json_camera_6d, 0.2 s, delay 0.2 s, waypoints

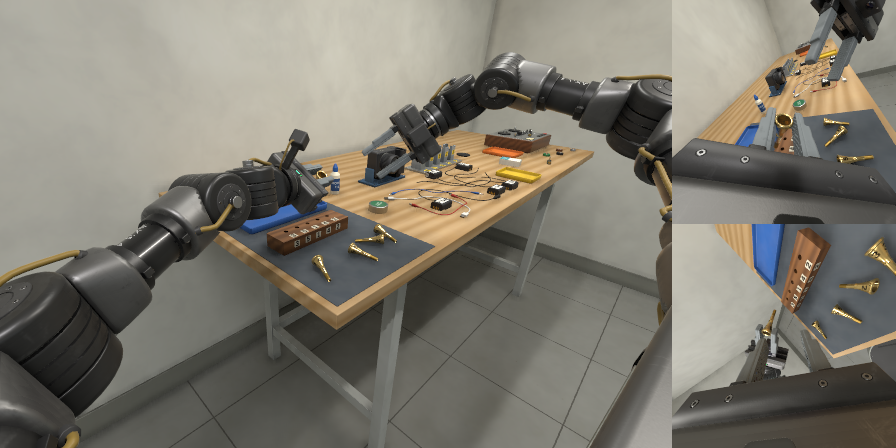R 81 -127 713, -82 56 14, 58 78 25, 46. L -29 -97 695, 46 -24 85, 68 71 -17, 24. Camera 373, 3 -91 -42
{"right": {"position": [0.081, -0.127, 0.713], "rotation": [-0.033, -0.287, 0.957, 0.578, 0.776, 0.252], "gripper": 0.046}, "left": {"position": [-0.029, -0.097, 0.695], "rotation": [0.562, -0.665, -0.492, 0.685, 0.708, -0.175], "gripper": 0.024}}

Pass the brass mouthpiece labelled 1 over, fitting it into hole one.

{"right": {"position": [0.138, -0.136, 0.733], "rotation": [0.064, -0.333, 0.941, 0.576, 0.782, 0.238], "gripper": 0.046}, "left": {"position": [-0.044, -0.099, 0.725], "rotation": [0.375, -0.860, -0.346, 0.866, 0.458, -0.200], "gripper": 0.000}}
